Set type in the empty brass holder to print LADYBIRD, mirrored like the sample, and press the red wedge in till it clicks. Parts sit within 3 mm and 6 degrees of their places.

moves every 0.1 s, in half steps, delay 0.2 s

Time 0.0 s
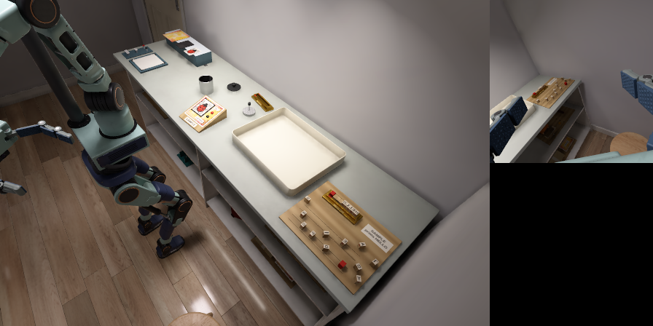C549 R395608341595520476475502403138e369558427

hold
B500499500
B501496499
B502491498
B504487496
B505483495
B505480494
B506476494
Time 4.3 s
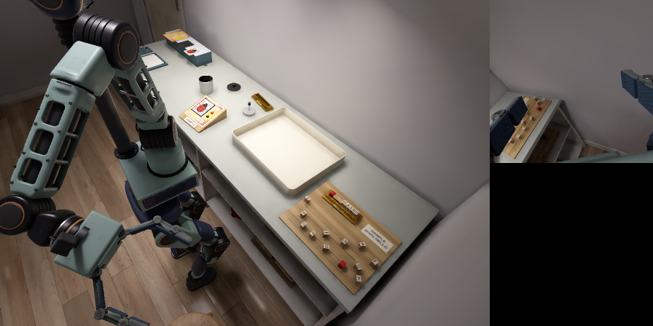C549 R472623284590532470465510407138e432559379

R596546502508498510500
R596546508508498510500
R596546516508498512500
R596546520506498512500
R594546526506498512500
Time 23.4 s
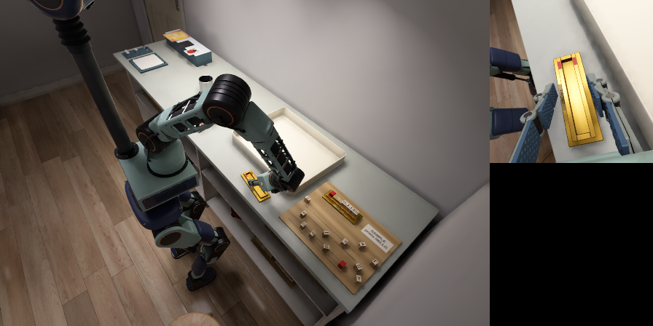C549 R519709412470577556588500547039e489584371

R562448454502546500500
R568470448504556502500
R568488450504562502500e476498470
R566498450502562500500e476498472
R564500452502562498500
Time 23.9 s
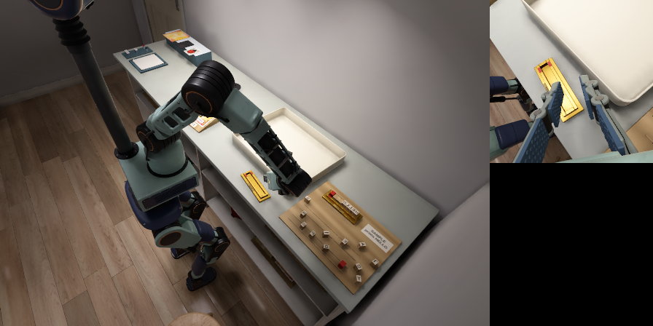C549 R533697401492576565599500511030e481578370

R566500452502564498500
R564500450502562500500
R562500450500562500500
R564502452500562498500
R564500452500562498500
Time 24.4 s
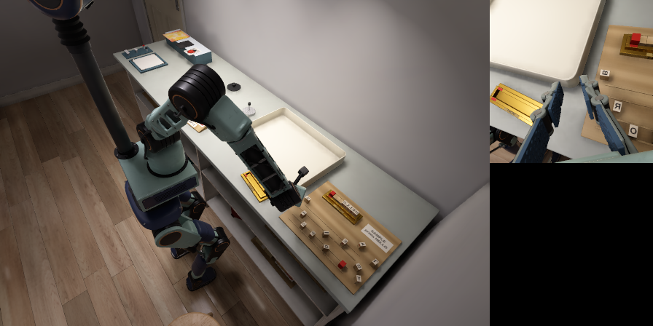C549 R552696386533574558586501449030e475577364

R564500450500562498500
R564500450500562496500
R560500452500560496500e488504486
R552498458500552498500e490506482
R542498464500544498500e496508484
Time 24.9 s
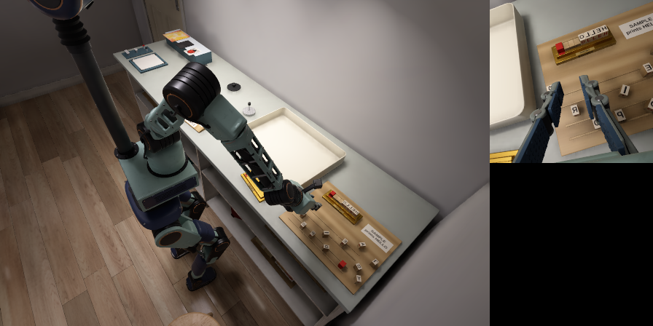C549 R568696374560573534549500413030e474577364

R538500470500540498500e514502510
R540504468500542500500e544492558
R548500462498546500500e562488594
R552498458496550498500e568494610
R554496452496556498500e572506620
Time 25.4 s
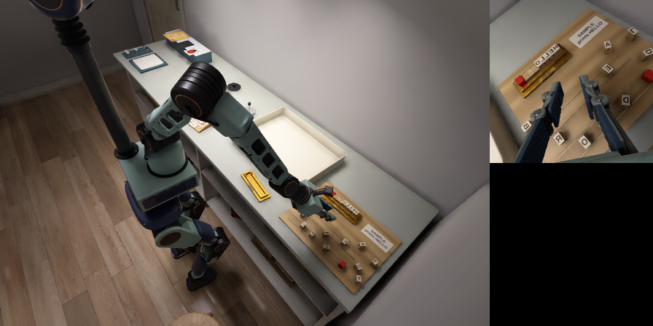C549 R580697364569573507509501400030e477577366

R556496450496558498500e572518626
R556496454498556498500e572534634
R554496456496554496500e570552640
R558498454494556496500
R564502450494560496500
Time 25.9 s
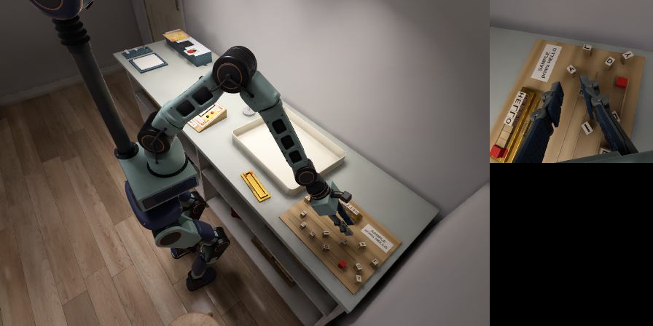C549 R594697352563572472459501409030e495581395

R566516450496558496500
R560534454496554498500e564614524
R548542462496542498500e550600496
R532536476496526498500e532572486
R516520486496514498500e516542492
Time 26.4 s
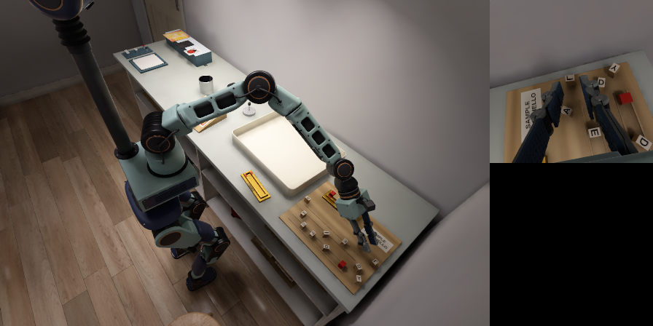C549 R609703339542571443419500441030e513605415

R508508496e506516498
hold
hold
R510516490500500498500
R518530480e512532468
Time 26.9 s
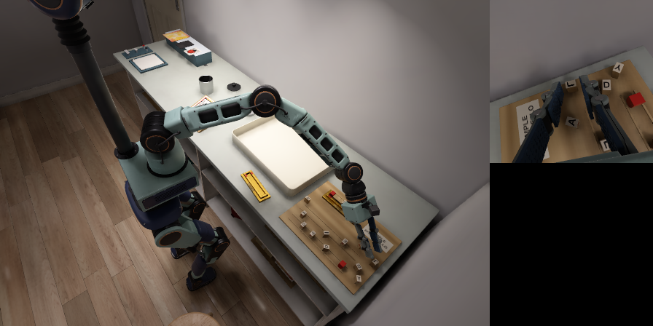C549 R613707337537570438414500448030e518615412

R518534474e512532456
R516526476e510528458
R514522482500500500500
R510518486
R506510492
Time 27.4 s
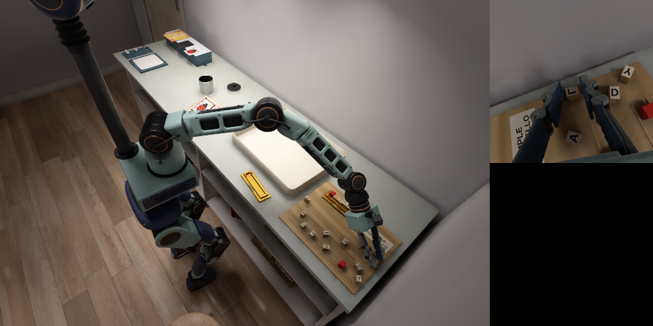C549 R617714331537569438414500449030e520622405

R502502496
hold
R500500500500500500483
hold
hold
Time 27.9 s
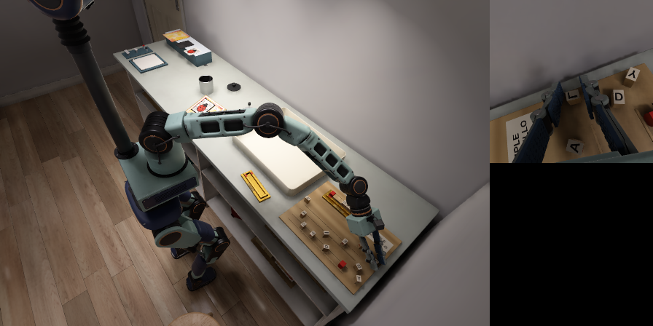C549 R618715330537569438414500449029e520625402

hold
hold
hold
R498500500500500500492
hold
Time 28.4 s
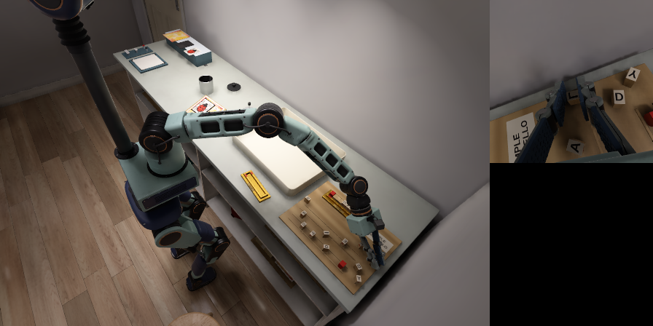C549 R618715330537569438414500449019e520625402

R500500500
hold
hold
hold
hold
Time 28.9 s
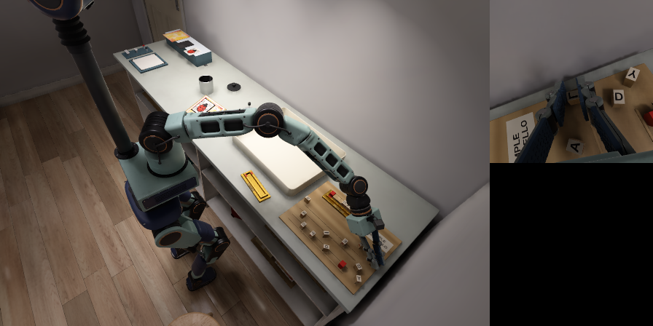C549 R618715330537569438414500449019e520625402

R500476502e494478492
R496450504500496500500
R478432518500486500500
R454436534500472502500
R440452548498456502500
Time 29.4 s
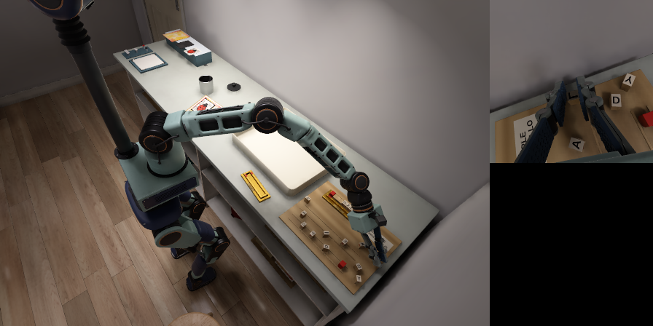C549 R616707331540569440417500445019e517615403

R434476552498442504500
R432496552498438504500
R434502550498438504500e474462530
R436502548496436504500e478470506
R436502548496436502500
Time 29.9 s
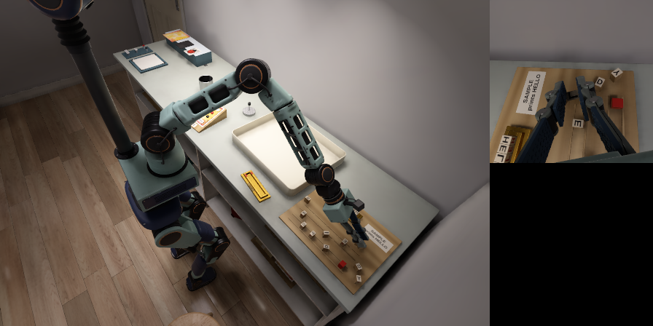C549 R600700344562569462450497413019e508595413

R436502548498436502500
R438502548498436502500
R438502546498434500500
R438502546498434500500
R438502546496436500500
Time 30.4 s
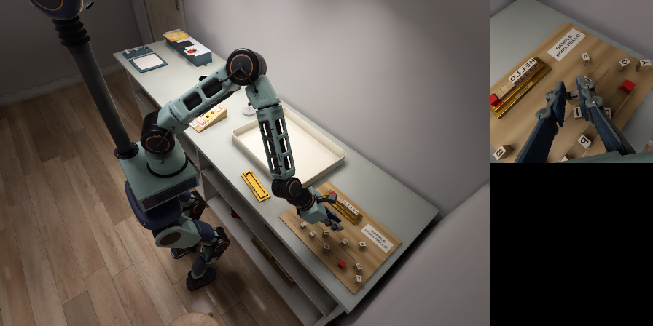C549 R583700357573569501508493401019e503588411

R436502548496434500500
R436502548498434498500e508512468
R436502544498434498500
R436502546498434498500
R438502544498436498500
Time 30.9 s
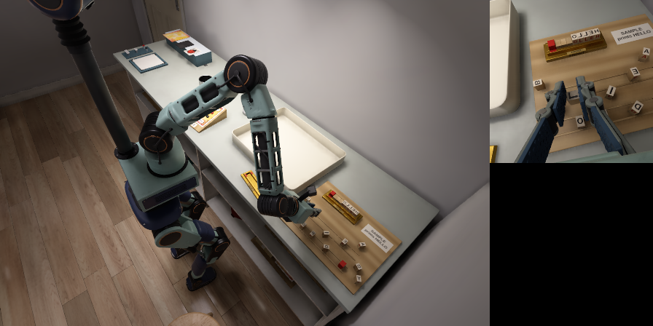C549 R565700371561568541563489423019e502588401

R436504544498434496500
R436504544498434496500e514518494
R436502546498434496500e514516504
R436502546498434498500e510514508
R436504544500436498500e508512512
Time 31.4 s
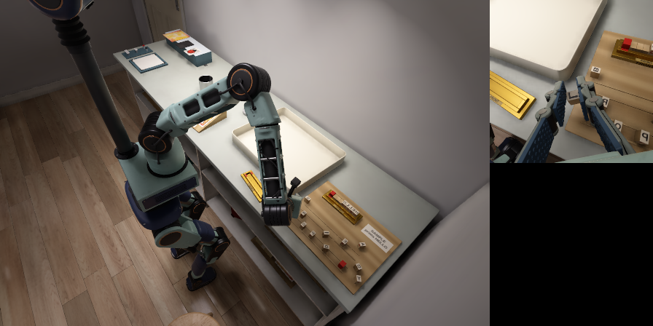C549 R547699384529568567595486473019e504591396

R434506546500436496500e510510520
R434514546500438496500
R438520544500442496500
R450524532502456498500
R466522522500470500500
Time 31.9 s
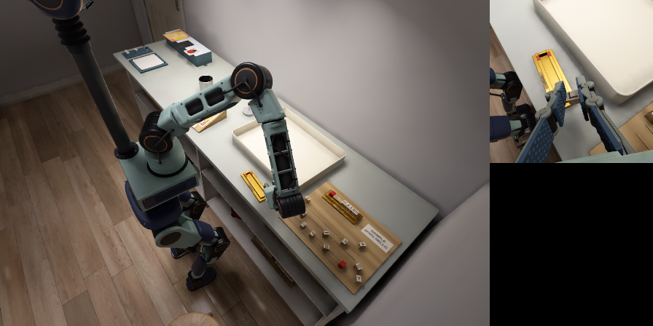C549 R528702397489568572593482531019e506593401

R482514512500484500500
hold
hold
hold
R502516500
R502530500
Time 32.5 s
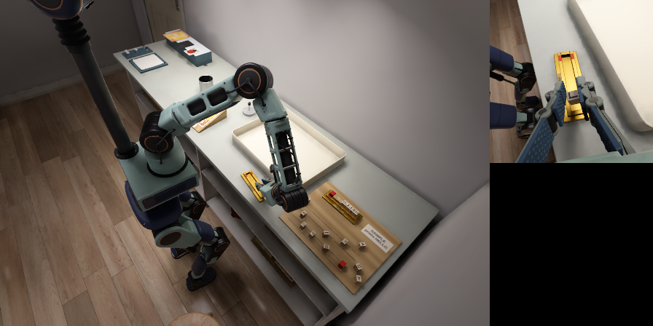C549 R522705401476568569585481549019e508595405

R502534498
R500526498
R498516498
R498506498498500500500
R502504500494500508500
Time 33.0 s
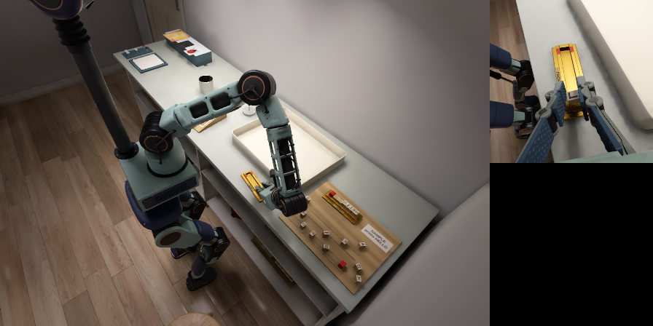C549 R522712401476568569585481548019e510599404

R506508500490500518500
R508510500488500522500
R508512500488500520500e514530526
R506512500492500512500
R504512498
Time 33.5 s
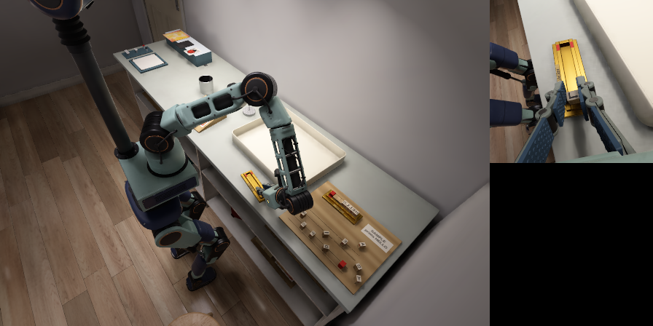C549 R524714401467569564587496550019e513604409

hold
hold
R502504498500500500511
R502502498
hold
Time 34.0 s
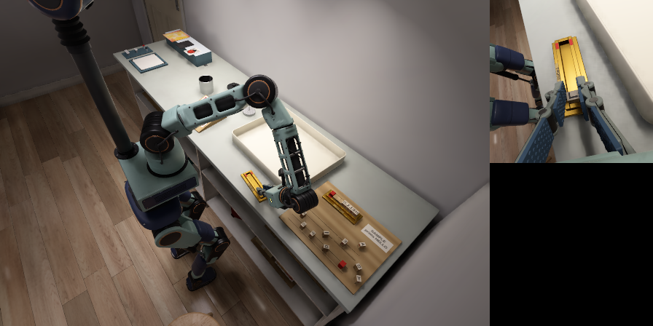C549 R524715401464569563587500550019e514606409

hold
hold
hold
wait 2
R500476500
R504450498500504500500
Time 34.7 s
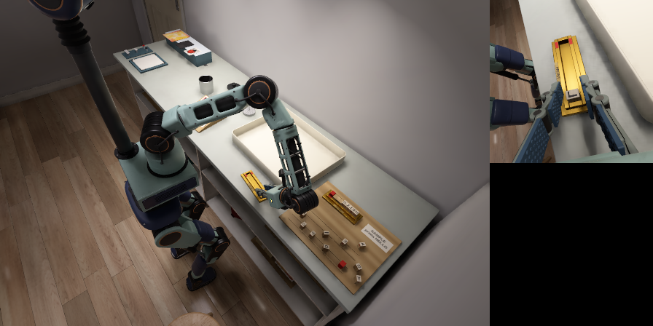C549 R524715401464569563587500550030e514606409

R524430490498516500500
R544426480500530500500
R556440474500546500500
R558464474500558500500e486478476
R558482476502564500500e490484482
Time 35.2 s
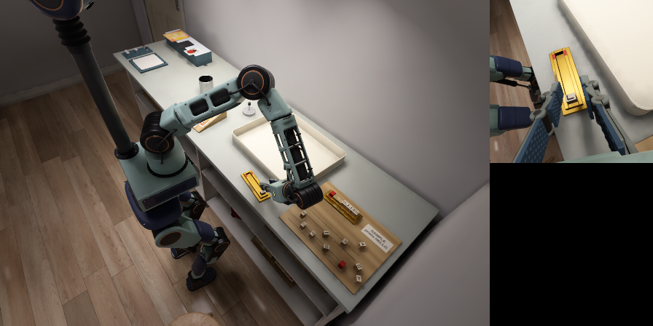C549 R531700398475570567594500535030e508596406

R554492476500564500500
R552498476500564500500
R550500476500562500500
R550500474500562500500
R550500476498562500500e482478518
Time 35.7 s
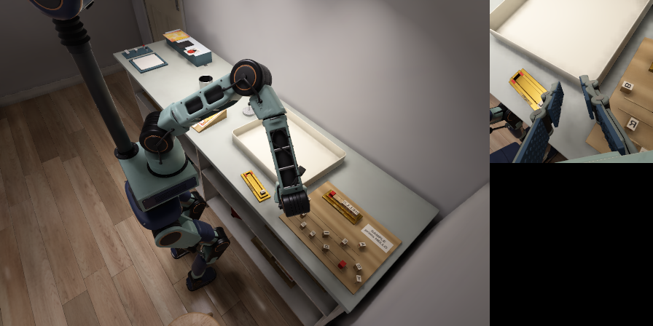C549 R545696392513569571598500482030e505592403

R550500476498564500500e482476528
R550502478498564500500e480476530
R550500476498562498500e478476532
R548500474498562500500e478478538
R550500474498564500500e478482544
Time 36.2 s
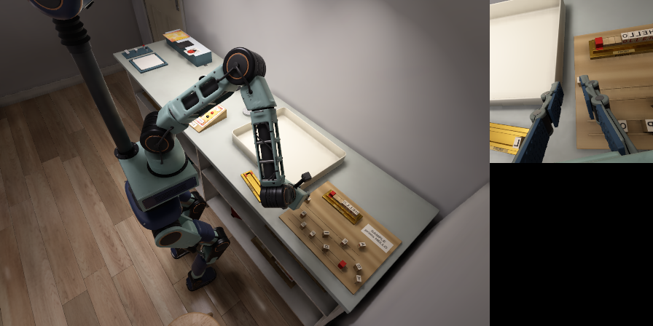C549 R559696385551569551570501429030e501585407

R550500474498564500500e480486550
R550500476498564500500
R550500474498562500500
R548502474498562500500
R548500476498564500500
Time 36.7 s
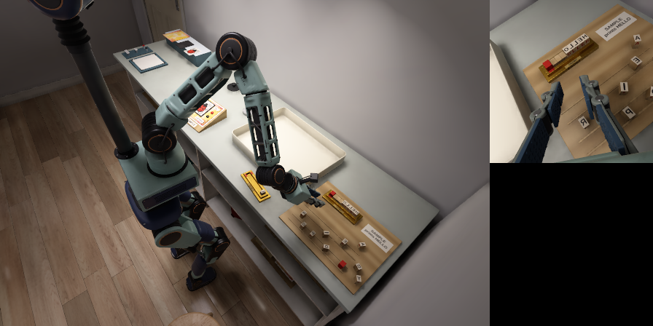C549 R572696378571569513518500402030e495581419

R550500478498564500500
R548500476498562500500e508536566
R550500476498564500500e516548562
R550500478498562500500
R550500478498562500500e534538496
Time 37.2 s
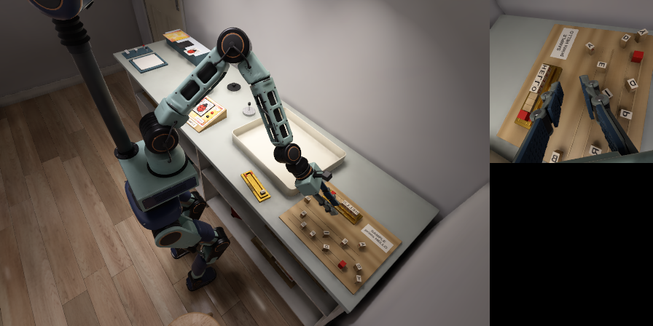C549 R585696371565570471459501409030e495585434

R550502476498562500500e544536464
R552506476496562500500e556548442
R548512474496562498500e566570432
R542522476498554498500e564586434
R538528480500544500500e558600442
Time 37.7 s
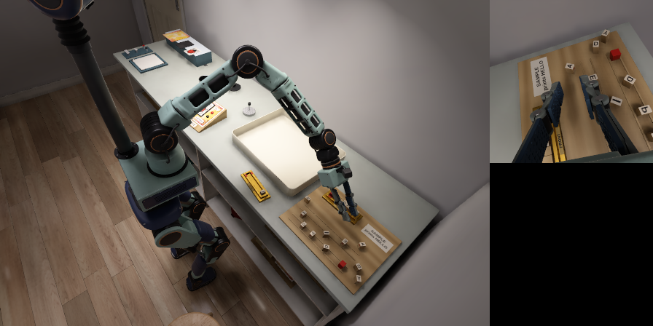C549 R598697365537570439415500447030e505596430

R534530482500538500500e552612446
R530532484500532498500e540616452
R522524488498522498500e526602462
R512510494498510498500e512556480
Re502510496
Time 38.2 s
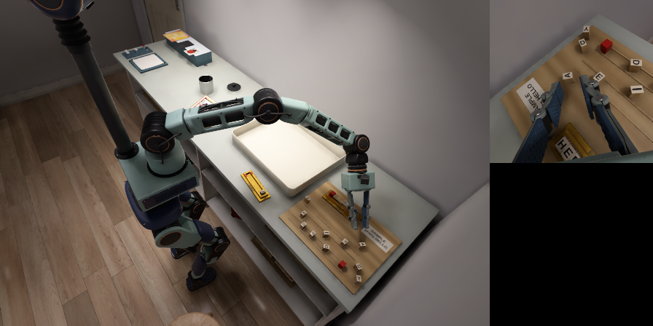C549 R608706359506570429400499490030e521631411

hold
hold
hold
hold
hold
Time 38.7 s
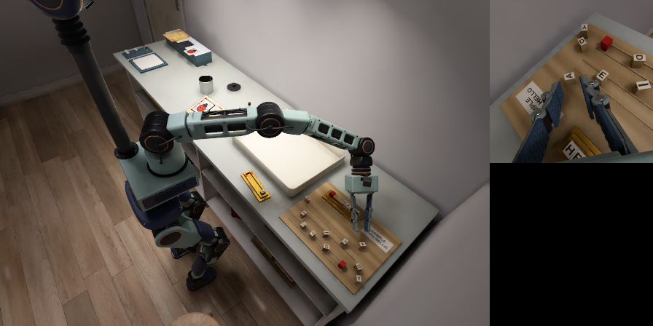C549 R609706358505569428400500493030e522632411

hold
R504516484
R508530470
R506536464
R506528472
R504524476
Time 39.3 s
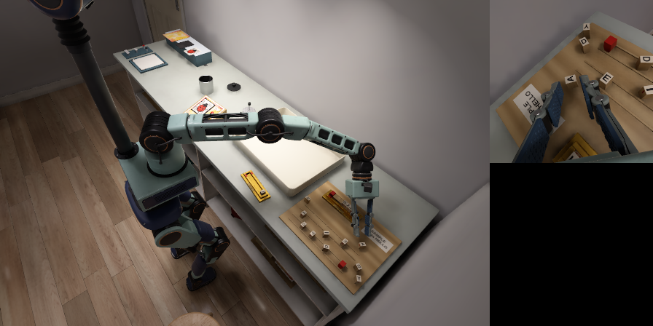C549 R610711354505569428400500493030e522636408

R502520480
R500512488
hold
hold
R502498500500500500482
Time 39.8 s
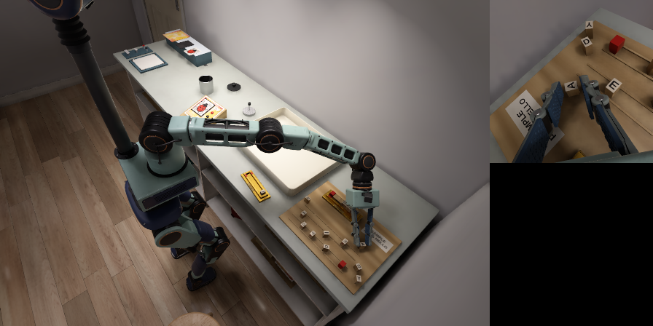C549 R611716349505569428400500493030e523644405

hold
hold
hold
hold
hold
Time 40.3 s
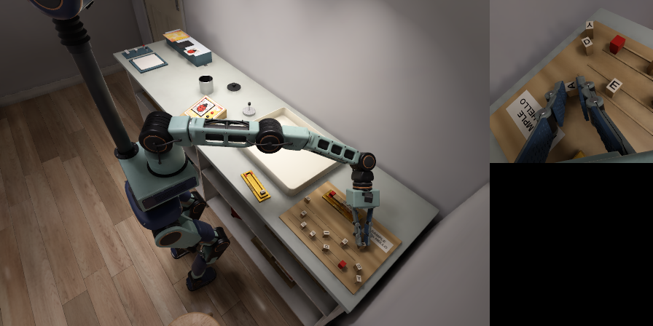C549 R611715349505569428400500493019e523644405

R500500500500500500492
hold
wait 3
R500478500
R496454504
R480438516
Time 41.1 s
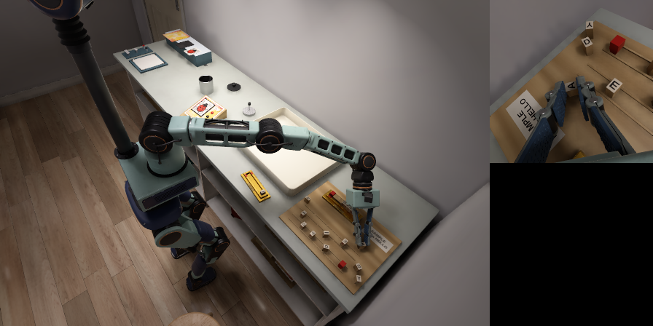C549 R611715349505569428400500493019e523644405

R462438528502498502500
R442448542500494504500e468372546
R424470552500492506500e458382554
R412488558500490506500
R412498558500490508500
